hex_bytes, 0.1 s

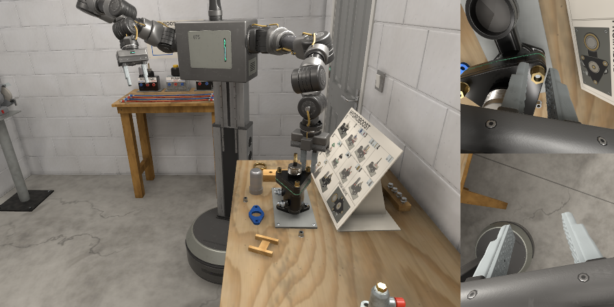R -367 245 1262, 20 90 -38, -88 0 -47, 56. L 238 480 943, 0 100 0, 86 0 -52, 21. Base. Camera 630, -1 41 91, 100 3 0

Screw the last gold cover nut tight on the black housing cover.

8008008008008008007EA7F88017FE800800800FFE800800800
